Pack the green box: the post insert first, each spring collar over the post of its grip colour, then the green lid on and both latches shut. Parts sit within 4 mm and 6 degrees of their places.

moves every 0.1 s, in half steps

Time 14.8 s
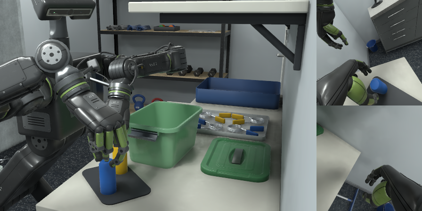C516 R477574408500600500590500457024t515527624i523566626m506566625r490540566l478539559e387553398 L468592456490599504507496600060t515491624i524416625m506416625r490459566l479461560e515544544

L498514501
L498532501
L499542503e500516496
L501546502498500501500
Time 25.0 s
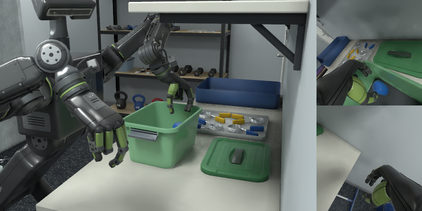C516 R477574408500600500590500457024t515527624i523566626m506566625r490540566l478539559e387554398 L521583531501599488416494447049t515485624i523421625m506420625r490460565l479461559e505509594

L552440525502500504500m500505500r500500501
L582476536503498505500t500496500i500502500m500502500
L599498542503498505500t501484497i500507499m500507498r500499498l500500498
L599502542503500505500t500496500i500505500m500504500r500499500l500500501
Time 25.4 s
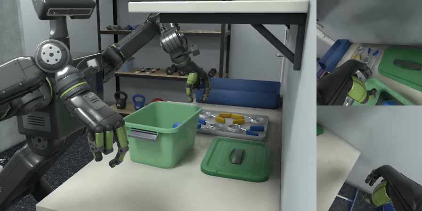C516 R477574408500600500590500457024t515527624i523566626m506566625r490540566l478539559e387554398 L539578538497599490416492446033t515475623i523427625m506427624r490460565l479461558e504512603

L597508542503500505500t500498500r500500501l500500501e510526519
L597518542502498504500t499501501i500503500m500503501e512526510
L594528541502498504500i500504501m500504501e518530504
L590538538502498504500i500504500m500504500e524538499
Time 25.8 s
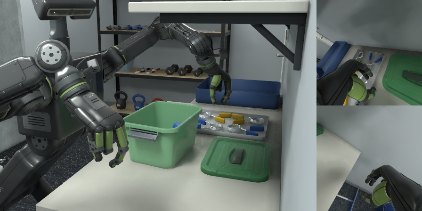C516 R477573408500600500590500457024t515527624i523566626m506566625r490540566l478539559e387554398 L559583547492599491417489445029t515475624i523432626m506431625r490460566l479461560e507519606

L585550536502498504500t500499500i500501500m500501500e530552497
L581560534502498504500t501489498i500505498m500505498r500500498l500500498e530554493
L579564533502500504500t501498500i500502500m500502500r500500499l500500499
L576564532504500503500t501492498i500506499m500505499r500500498l500500498
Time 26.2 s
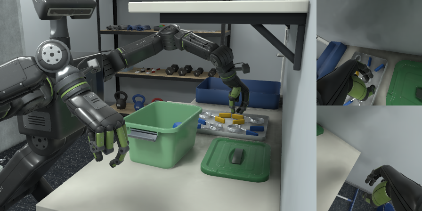C516 R477574408500600500590500457024t515527624i523566626m506566625r490540566l478539559e387554398 L577596555488599493418487444019t516469623i523435625m506434624r490460565l479461559e514529604

L572558530504498503500t500504501i500497501m500498501r500500501l500500501
L565552524502498504500t499504501i500498501m500499501
L549542519
L532528513500500500500
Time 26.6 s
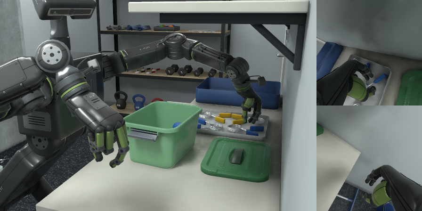C516 R477574408500600500590500457024t515527624i523566626m506566625r490540566l478539559e387554398 L590607560485599495419485443024t515472624i523434626m506433625r490460566l478461560e518538598

L515512508
L504502503
hold
hold
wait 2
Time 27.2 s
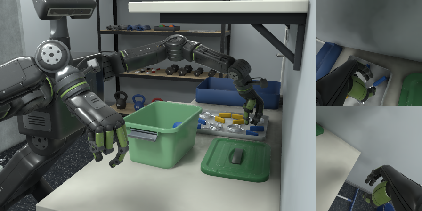C516 R477574408500600500590500457024t515527624i523566626m506566625r490540566l478539559e387554398 L591608561486599495419486443024t515473624i523434626m506434625r490460566l478461560e519539597

L499500498
hold
hold
hold
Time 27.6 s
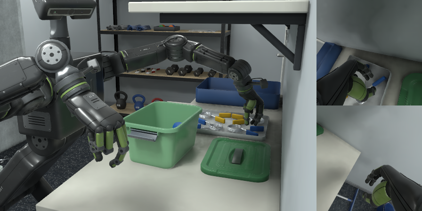C516 R477574408500600500590500457024t515527624i523566626m506566625r490540566l478539559e387554398 L591608560486599495419486443024t515473624i523434626m506434625r490460566l478461560e519540597

L497510504
L497522504
L499532503
L498532501
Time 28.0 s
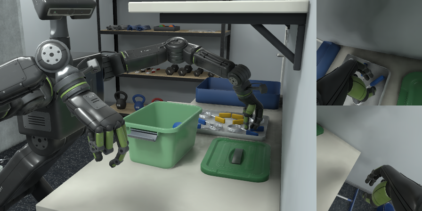C516 R477574408500600500590500457024t515527624i523566626m506566625r490540566l478539559e387554398 L591614561486599495419485443024t515473624i523434626m506434625r490460566l478461560e520542597

L496530502e504524503
L497522504
L497514504
hold
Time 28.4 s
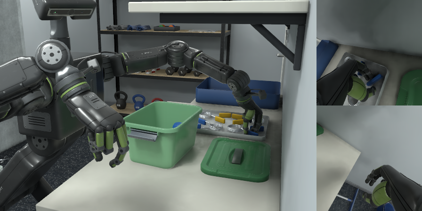C516 R477574408500600500590500457024t515527624i523566626m506566625r490540566l478539559e387554398 L591618561486599495419486443024t515473624i523434626m506434625r490460566l478461560e520545597

hold
Lt500495500i500507500m500505500
hold
Lt500495500i500507499m500506499
Lt500496500i500507499m500506499
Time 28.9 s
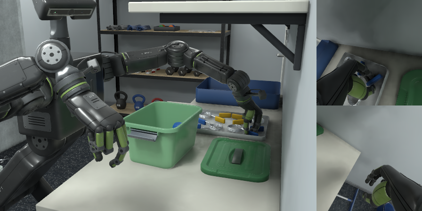C516 R477574408500600500590500457024t515527624i523566626m506566625r490540566l478539559e387554398 L591618561486599495419486443014t515468624i523440626m506438625r490460566l478461560e520545597

Lt500496500i500506500m500505500
Lt500496500i500505500m500504500
Lt500501500i500499500m500504500
Lt501490497i499505498m500503498r500500499l501500499
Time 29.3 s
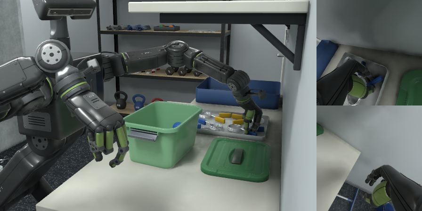C516 R477574408500600500590500457024t515527624i523566626m506566625r490540566l478539559e387554398 L591618561486599495419486443009t515468625i524444626m506443626r490460566l478461560e520545597

Lt502480493i498510496m499507496r500500497l501500497
Lt503472488i497514494m499511494
Lr500500497
Li497514494r500500497l500500498
